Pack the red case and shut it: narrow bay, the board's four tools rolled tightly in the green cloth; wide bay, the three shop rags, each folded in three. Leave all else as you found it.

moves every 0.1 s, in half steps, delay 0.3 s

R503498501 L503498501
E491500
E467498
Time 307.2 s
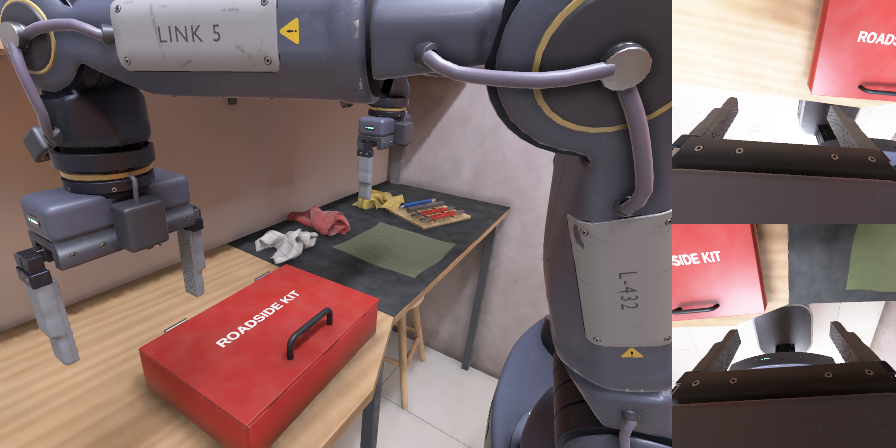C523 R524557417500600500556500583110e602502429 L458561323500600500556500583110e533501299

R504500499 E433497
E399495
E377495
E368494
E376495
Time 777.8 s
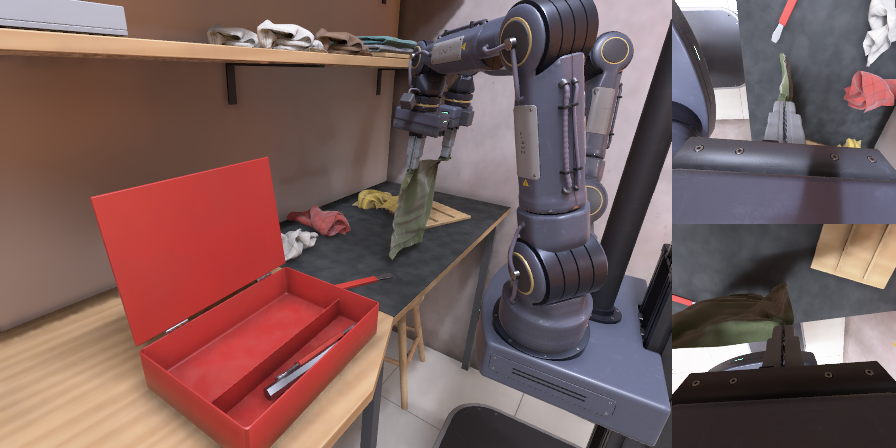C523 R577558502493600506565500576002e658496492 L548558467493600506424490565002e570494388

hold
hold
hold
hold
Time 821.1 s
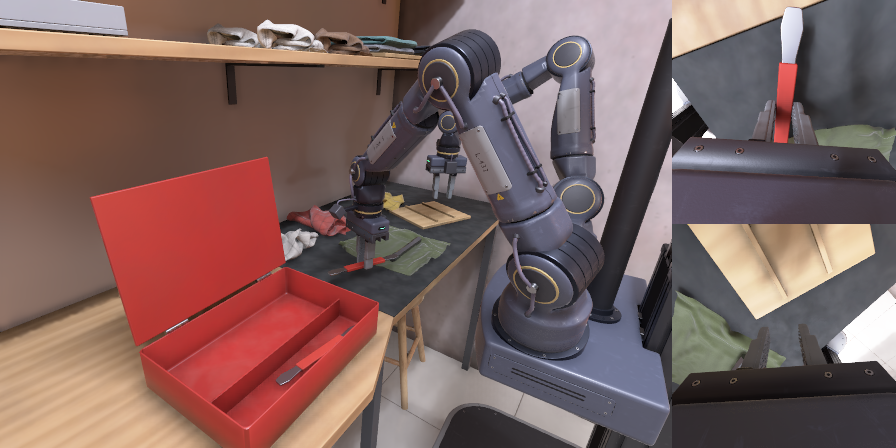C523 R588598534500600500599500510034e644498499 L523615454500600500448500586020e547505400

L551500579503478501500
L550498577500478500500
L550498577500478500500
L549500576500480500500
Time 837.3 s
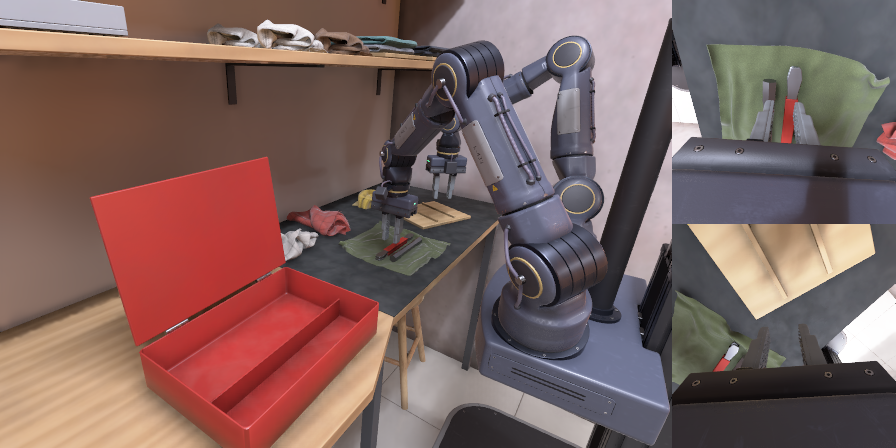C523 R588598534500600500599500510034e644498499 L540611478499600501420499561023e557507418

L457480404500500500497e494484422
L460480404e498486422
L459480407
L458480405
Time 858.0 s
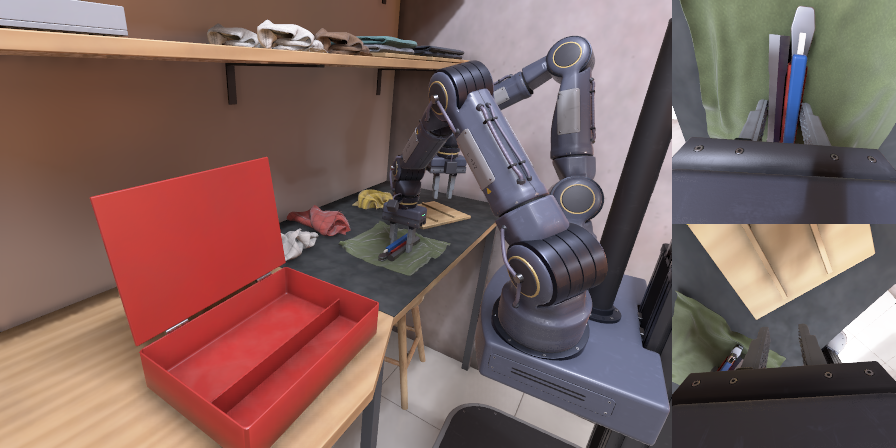C523 R588598534500600500599500510034e644498499 L551623491500600500420500561039e559514431

L501498497
L501498497501500502508
hold
hold
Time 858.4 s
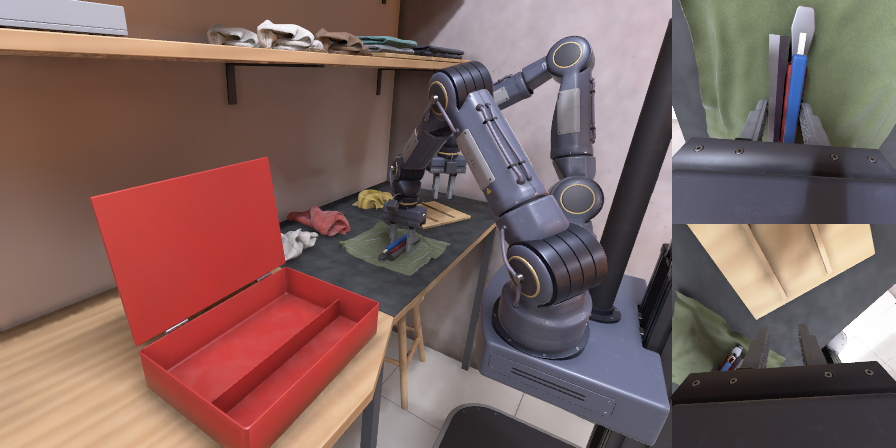C523 R588598534500600500599500510034e644498499 L551623491500600500420500561039e559514431

hold
hold
hold
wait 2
L501484497
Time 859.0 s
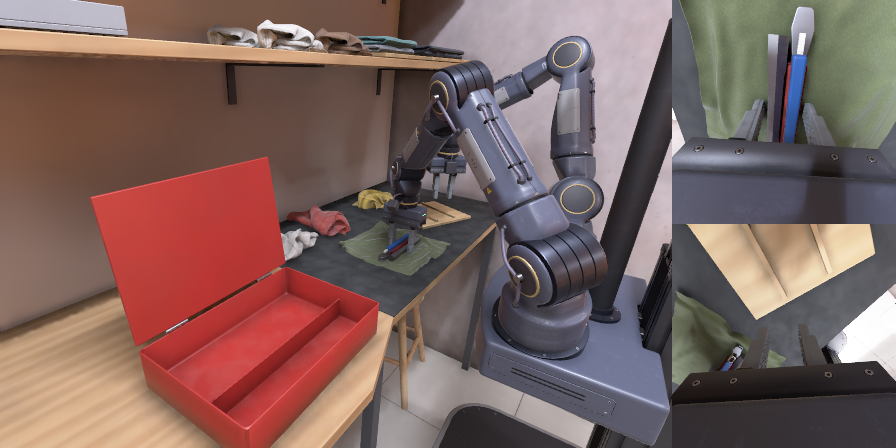C523 R588598534500600500599500510034e644498499 L551623491500600500420500561047e559514431

L501470497
L500460500
L501462497
L500466493500506500500
R499500496 L501472487498512501500
R499506484504492502500 L500482478498522504500
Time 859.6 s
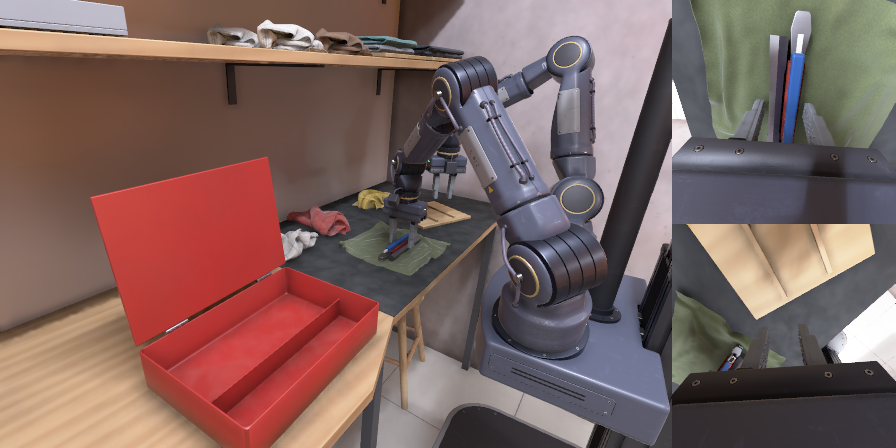C523 R588598534500600500599500510034e644498499 L551618491500600500420500561047e560512429

R497512471507484503500 L500488471499532506497
R497516463509478503500 L498494465497536507500
R497518463509478503500 L497496463497538507500e492488474
R498516465509480503500 L497496463497538507500e492490474
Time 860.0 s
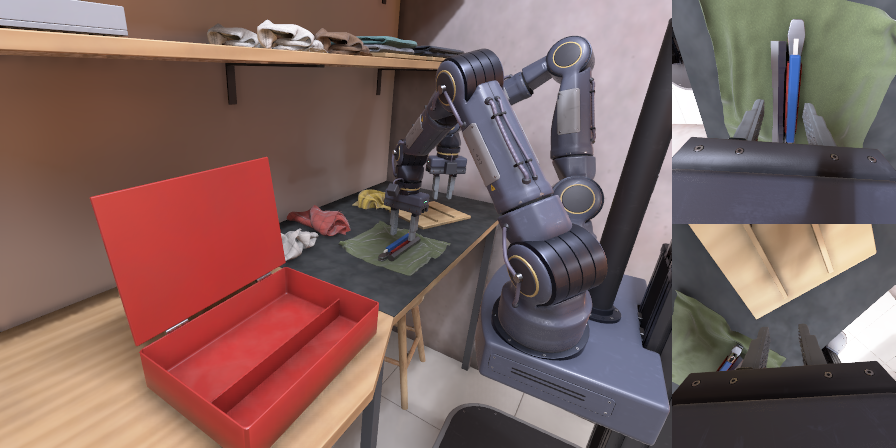C523 R588599533499600500599501512034e645498499 L551612489498600499426499567047e560509425

R499516462509480503500 L499494462497538507500e494488473
R499516462509480503500 L500494464496538508497
R497518463509478503500 L500496464496538508496
R497516466508478502500 L499498467496536508500
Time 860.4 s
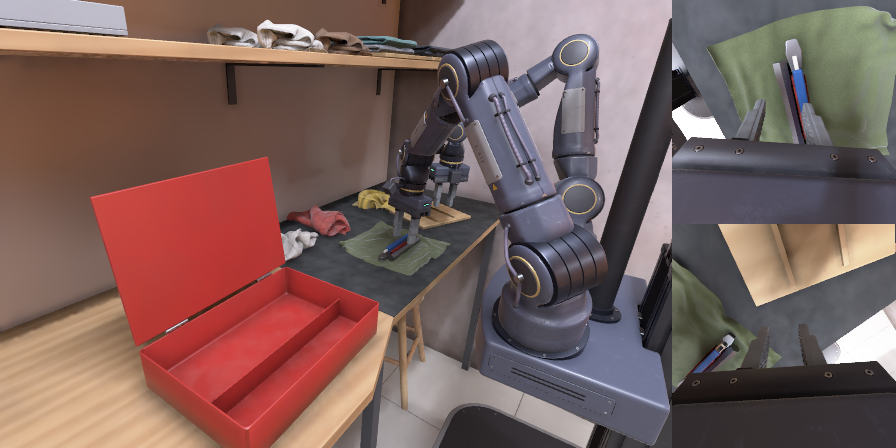C523 R587602527497600506597501525034e647497497 L550612483494600499444498583044e559506419

R497514466508480502500 L500498468497538507500
R499514469508480504500 L503500472499538506500
R500512468508480504500 L504502471500538507500
R500510471506480506500 L505504475502538506500
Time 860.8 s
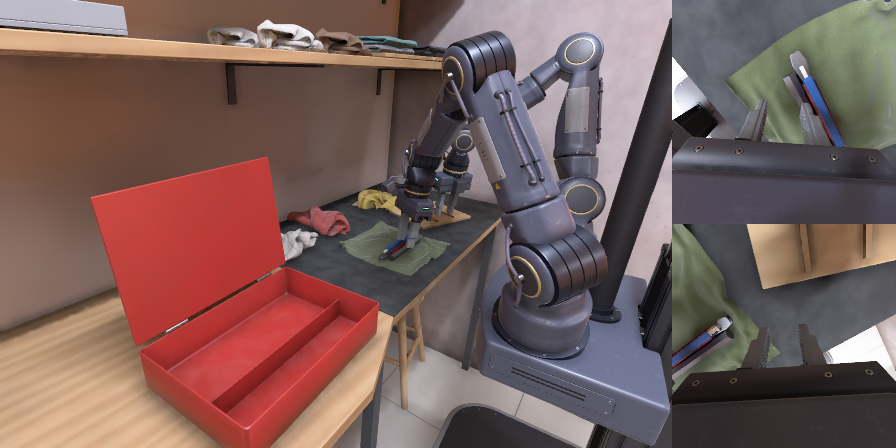C523 R586606519493599513591501542034e647496496 L550611475488599499472498596040e560504414

R498510472506480506500 L506504477503538508497
R499510474506480506500 L506506477504538509497
R501510473506480506500 L507506478504538509500
R501508473504480507500 L506506477504536509500
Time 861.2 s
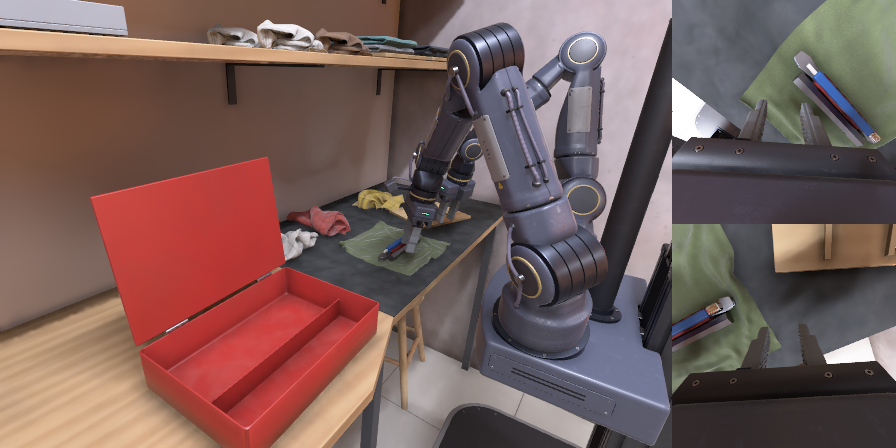C523 R586609513488598517584501554034e647496495 L551611469483599503500497600040e560501409

R499508474506480506500 L506506477502536511500
R499510474506480506500 L506504477501538512500
R498510472506480506500 L507504478501538512500
R499510474508480504500 L507506478501536512500
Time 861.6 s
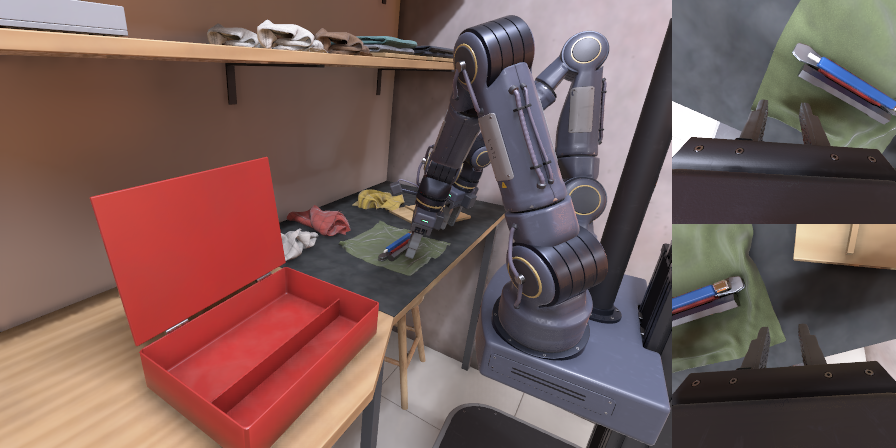C523 R586611508482597518575502566034e648496494 L552613465479597511528495596037e561500404

R499508474508482504500 L507506478501534512500
R500504483 L504502485501522509500
R503502493501496502500
R502500499
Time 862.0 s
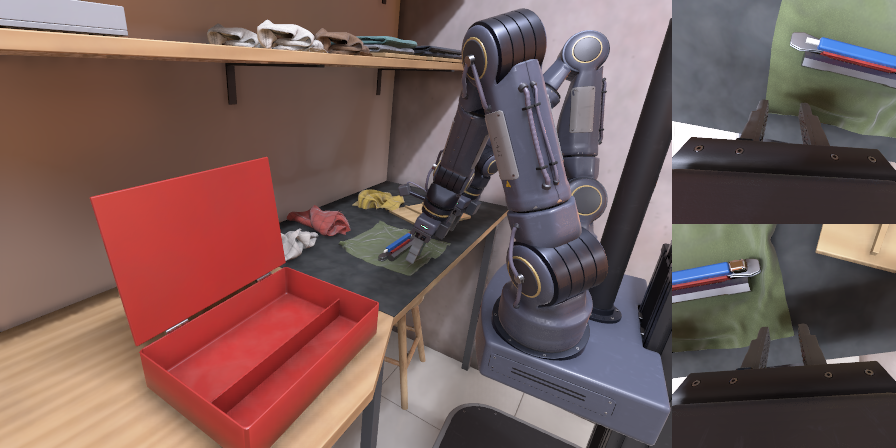C523 R585614502475595520564501576034e647495493 L553614461474595518553498585037e563498401

hold
R500500500500500500497 L500502500500500500494
R499510503 L496512498
R500522507 L492522498500500500489
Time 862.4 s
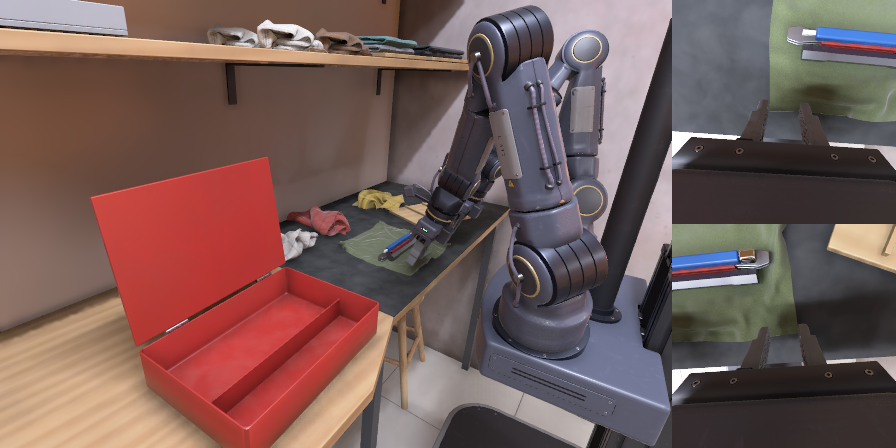C523 R585614500473594521560500580034e646495493 L553614459473594521561500579037e564497399

R501528509500500500494 L487528499e488512525
R500526507 L488528501
R501522504 L494522499
R501514502 L499512498
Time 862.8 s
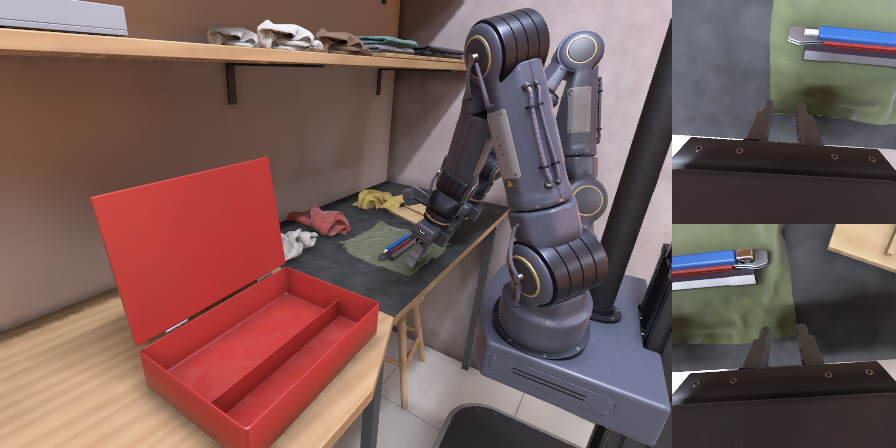C523 R585617501473594521560500580031e642495493 L552617459473594521561500579026e563498402

R502510499 L501510497
R502510496 L502510499
L502506499
R501502497500500500497 L502504499500500500497
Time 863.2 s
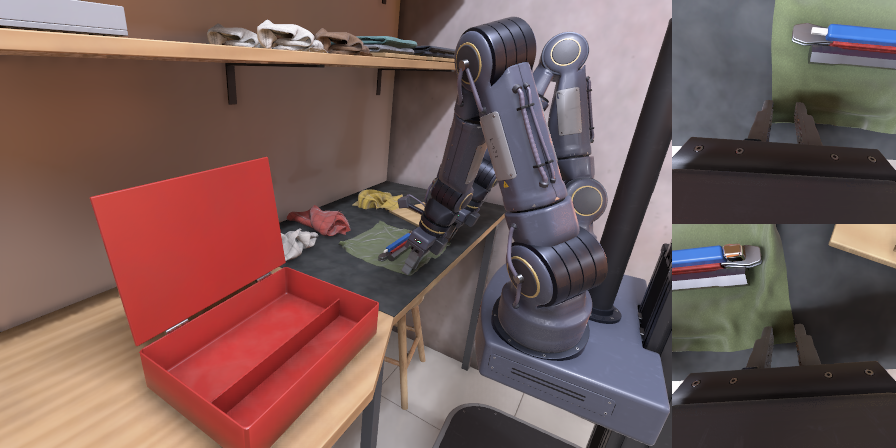C523 R585622503473594520560500580026e636496493 L550622459473594521561500579026e562500406

L503504501
R499502496500500500495 L504504502500500500495
R498502494
R499502496501500497497 L503504501499500498497
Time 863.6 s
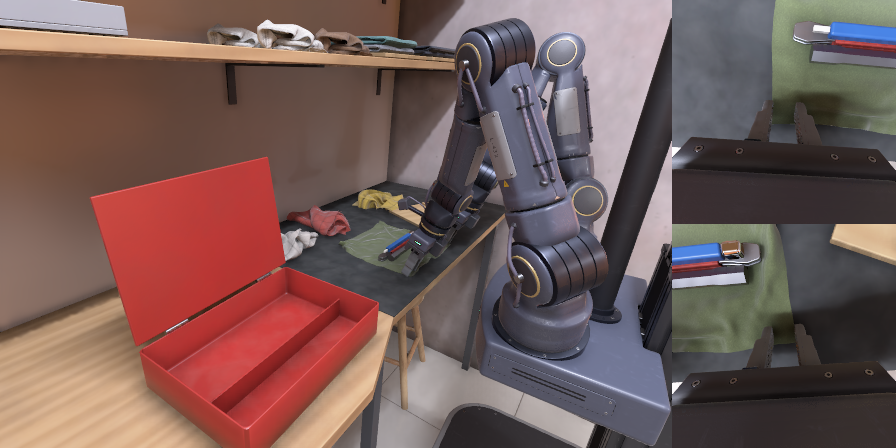C523 R585623503473594521560500580026e634496493 L550623459472594521561500579026e562500408

R498502494499500498500 L504504502
R499502496500500500497 L504504502500500500497
R498502494 L505504504
R499502496500500500497 L504504502500500500497
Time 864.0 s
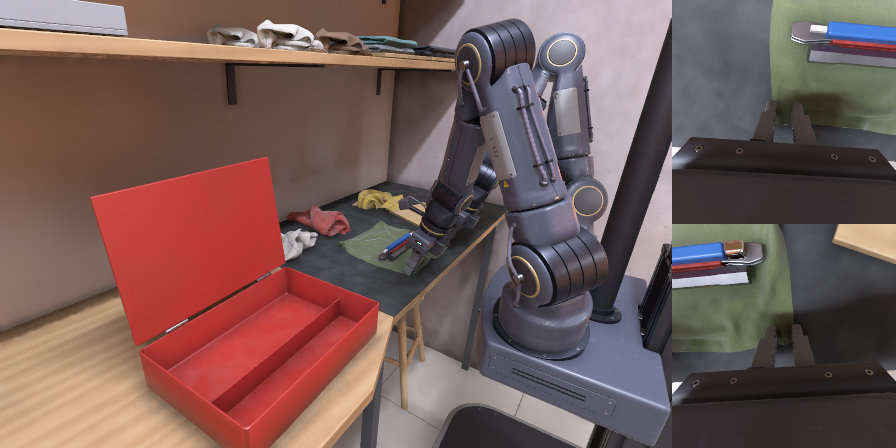C523 R584623502473594521561500580018e633496493 L551623460472594521561500579019e562500408

R497502495 L505504504
R498502494499500498496 L504504502502500499495
L505504504
R501502497500500500495 L503504501499500498495
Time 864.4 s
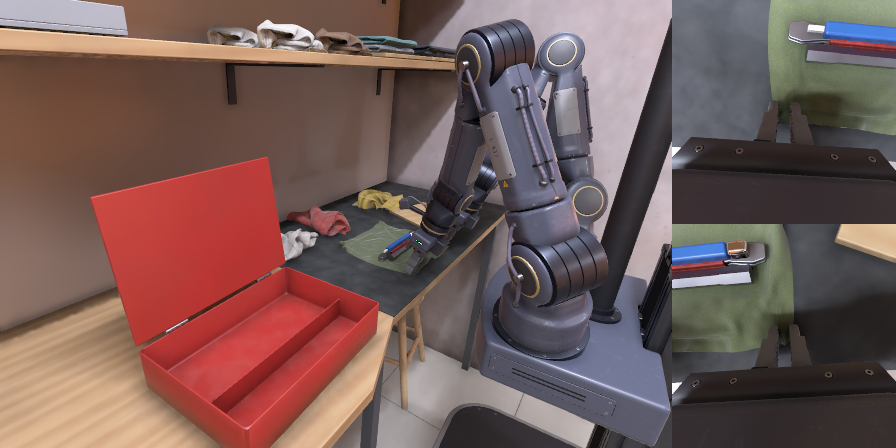C523 R584623502473594521561500579013e633496492 L551623460472594521561500579013e563500408

R499502496 L504504502
L502504503500500500500
hold
hold
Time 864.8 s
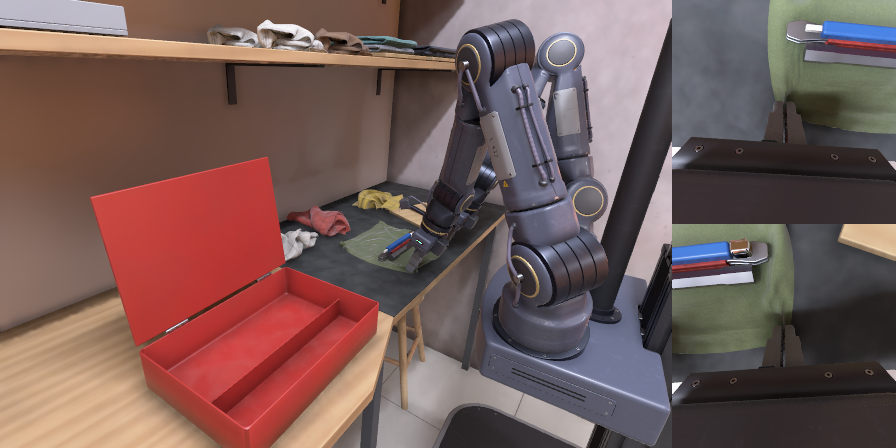C523 R583623501473594521561500579002e632497492 L552623461473594521561500579002e563500409

hold
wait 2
R497496499499500498500 L500498500501500497500
R493490500498500497500 L497490499499500496500
R491484501496500498500 L495484496497500495500
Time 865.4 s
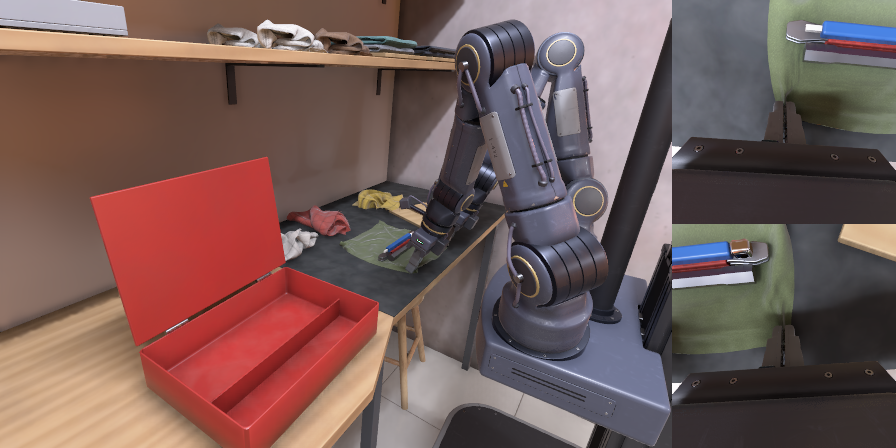C523 R583623501473594521561500579002e632497492 L552623461472594521561500580002e563500409

R491480501497500495500 L492480496495500496500
R492474506491500487500 L488476501491500489500
R487468509484500477500 L486470507484500480500
R482466512479500473500 L482466512479500473500
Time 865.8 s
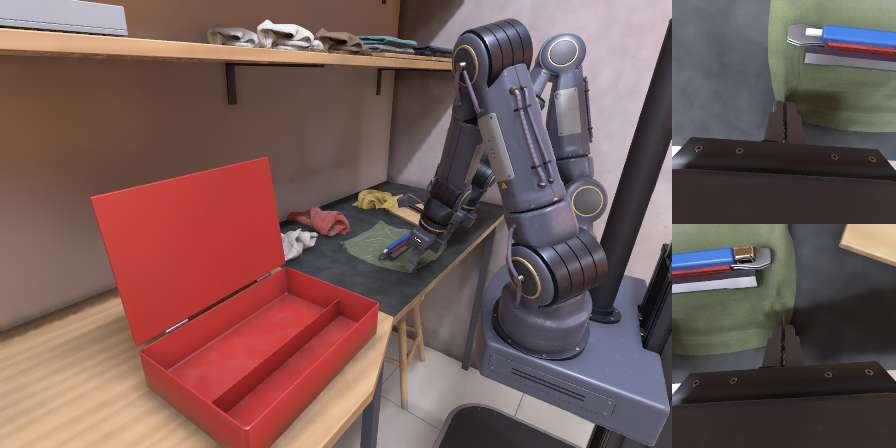C523 R582621501474595520561500579002e634497493 L551621461475595520561500579002e561500406

R477466516475500471500 L477466516477500470500
R472468519474500469500 L473468521476500468500
R468474521474500469500 L468472524476500468500
R468482524477500470500 L468482524477500470500
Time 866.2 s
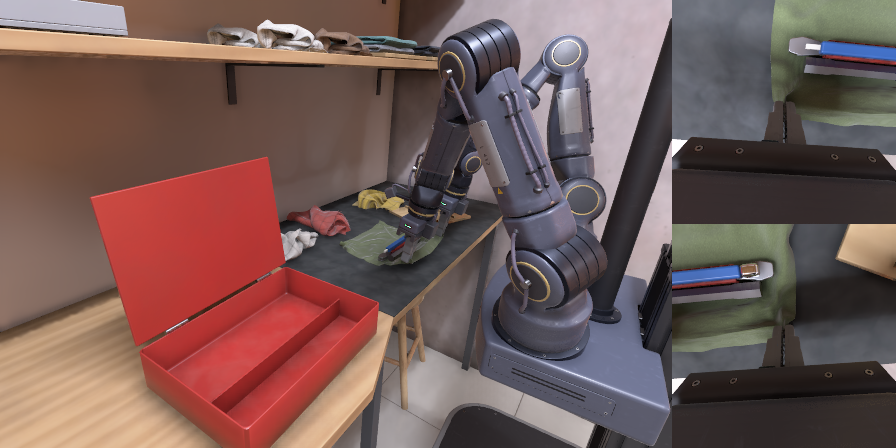C523 R579615503488599511561499579002e638498498 L548615462487599510560500580002e553502401

R468490524477500470500 L466488525478500471500
R468498524478500471500 L466498525477500472500
R468506524479500473500 L468504524479502473500
R471512522482500476500 L470512520480500475500
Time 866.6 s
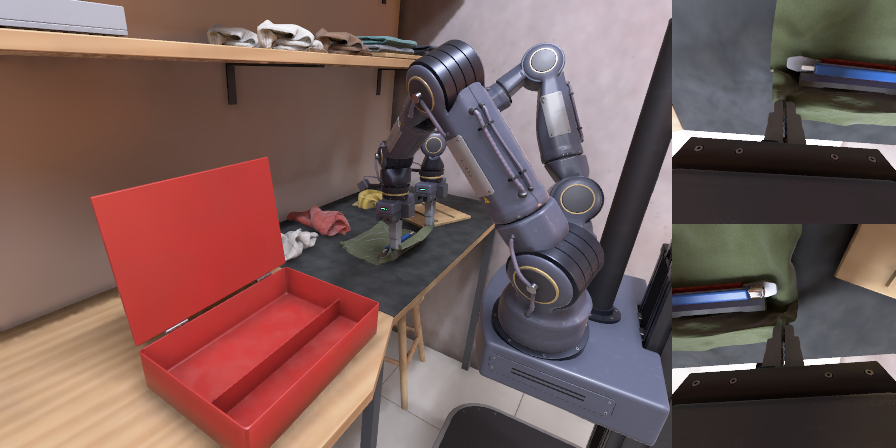C523 R573609508510599492561500579002e628503505 L542609467510599493560500580002e543510405

R475516520483500478500 L472516519483500478500
R476520518485500478500 L475520517484500480500
R480524516485500478500 L478524515485500481500
R483522511488500482500 L483524511487500485500
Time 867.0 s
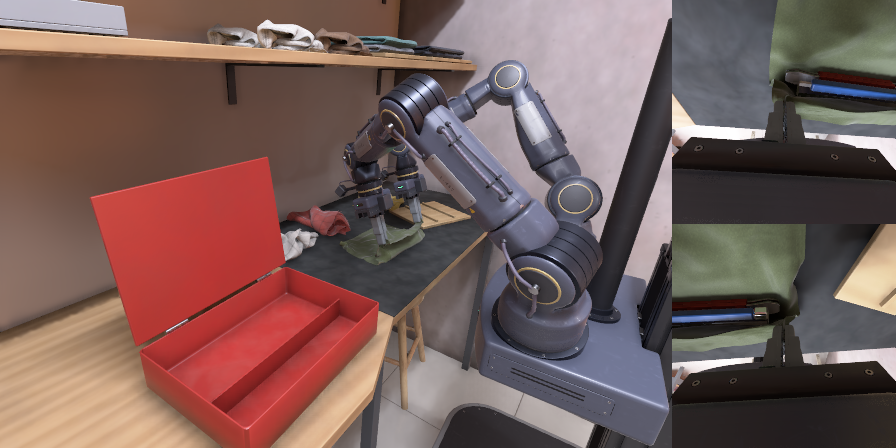C523 R566610513529593477561500579002e613513511 L534610473530593478561499580002e534522416

R488522511489500488500 L488522508489500488500
R493514504494500492500 L493514504493500493500
R498506501498500497500
hold
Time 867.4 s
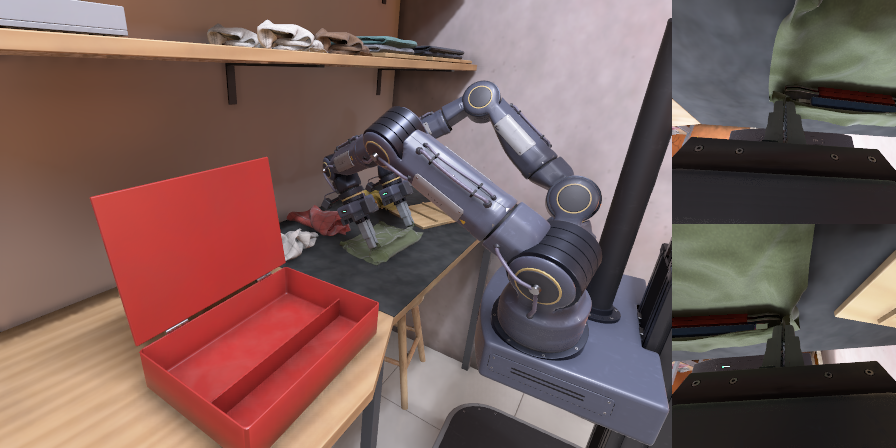C523 R561615517543584467561500579002e600525516 L530615476543585468560499580002e530536426

hold
L501500497
hold
R502500499500500500510 L501500497500500500510
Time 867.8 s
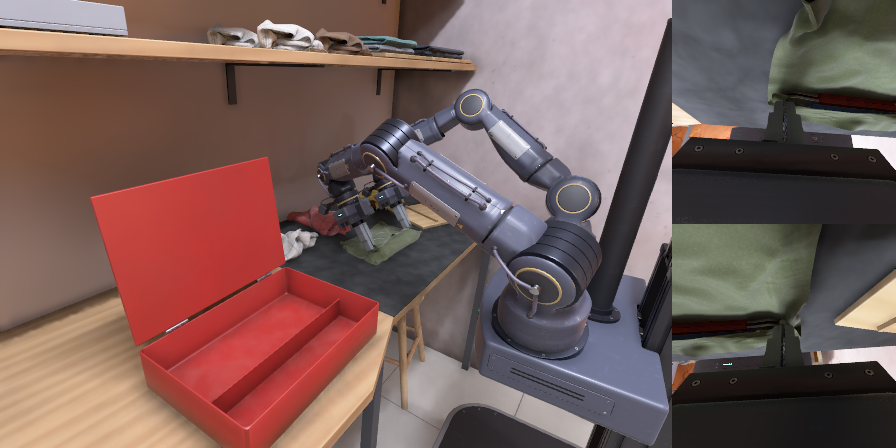C523 R560617518546582465561500579002e597529517 L529617477546582465560500580002e529540429

R502500499500500500508 L501500497500500500508
hold
hold
L502498499
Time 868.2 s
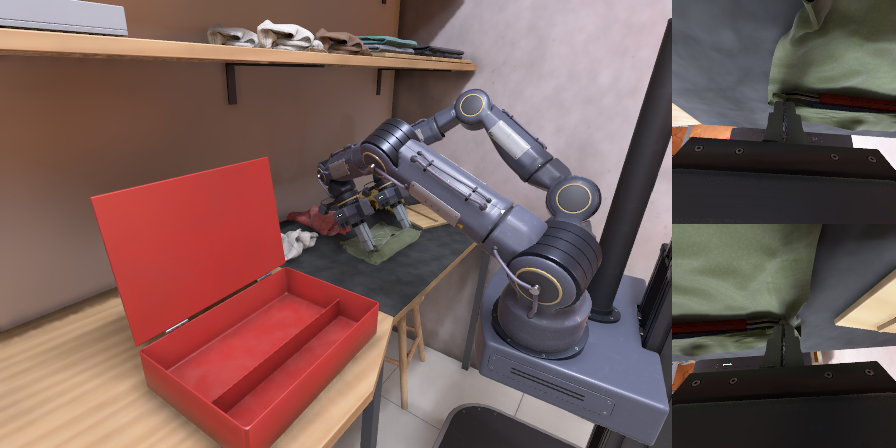C523 R560617518546582465561500579002e597529517 L529617477546582466560500580002e529540429

hold
R501498497500500500510 L502498499500500500510
hold
hold
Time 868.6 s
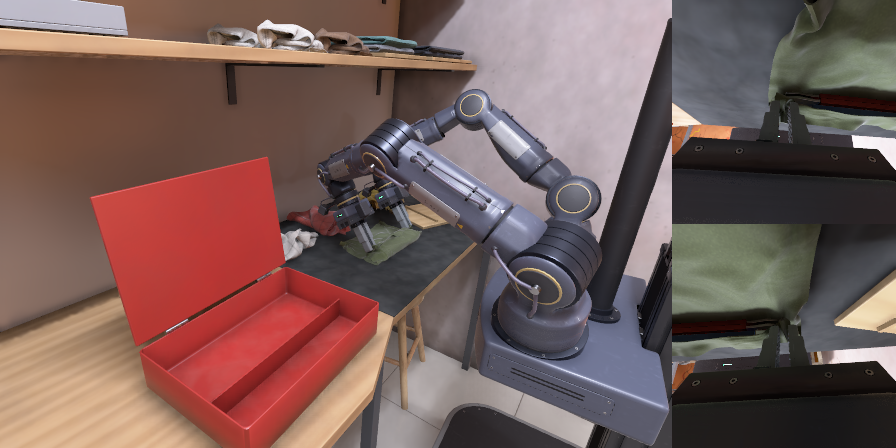C523 R560617518546582465561500579010e597529517 L529617477546582465560500580010e529540429

hold
hold
hold
R502498499
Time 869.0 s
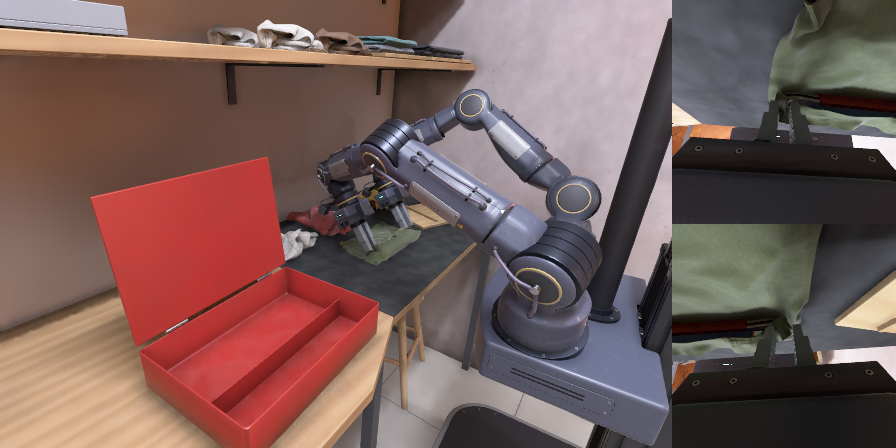C523 R560617518546582465561500579020e597529517 L529617477546582465560500580019e529540429

R502496503 L496496498
R503492512 L489492495
R502490518 L484490491
R501490519 L483490492
R498486518 L479486495
R495482521 L477482498
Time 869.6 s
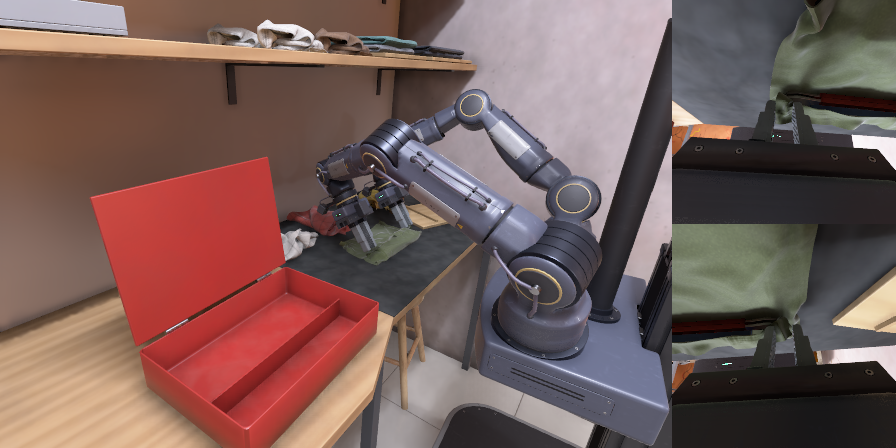C523 R560616519546582465561500579020e598529517 L528616477546582465560500580020e529541429

R491478523 L477478501
R491476523501500502503 L476476504501500502503
R481480522506500506500 L475480512504500507500
R470488520512500514505 L472488523509502513505
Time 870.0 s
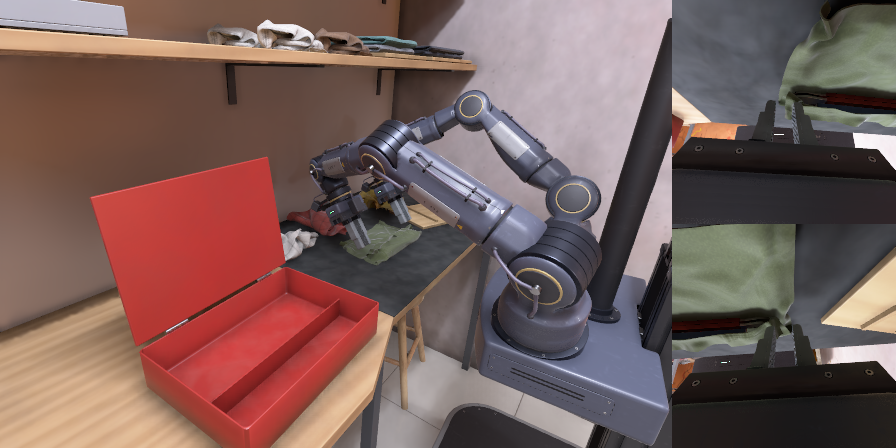C523 R559613523546582465561500579020e598530518 L523613476546582465560500580020e529541429

R461496517516498520500 L474498537516502520500
R453500517520500525503 L474502544520500525508
R448504516522500529500 L475502548522500529500
R448504516522500529500 L476502550522500529500
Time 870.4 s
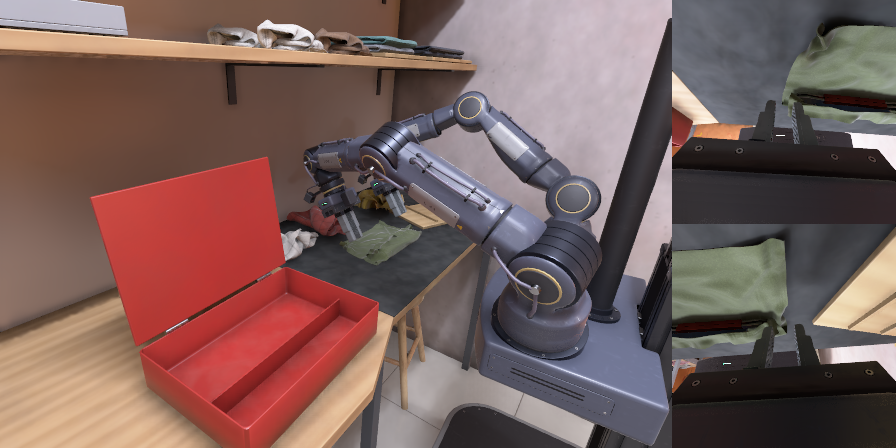C523 R555610528542585468561500579025e597530518 L517610479542585468561500579020e529542430

R463502510516500520500 L483502536516500520500
R485500503507500510500 L493500514508500509500
hold
hold
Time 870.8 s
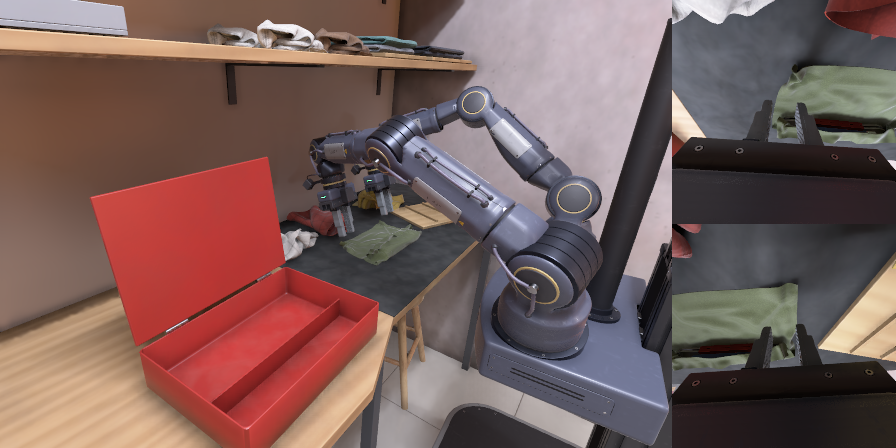C523 R544611532525595481561500580028e598527515 L512611489524595481561500579028e532539432

R502498499
hold
hold
L502500496
hold
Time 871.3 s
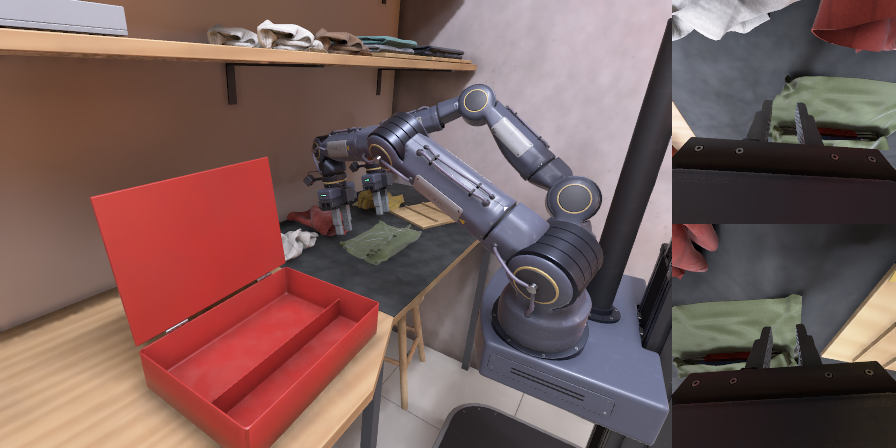C523 R542611532521597484561500580028e599526515 L511611491521597485561500579028e533538431

hold
R518500483505500504495 L521500488503500505495
R533500466507500507491 L538500477506500508491e502454460
R540496459507500510500e547454490 L548496470507500510500
R540498459507500510486e547458490 L546498469508500509488
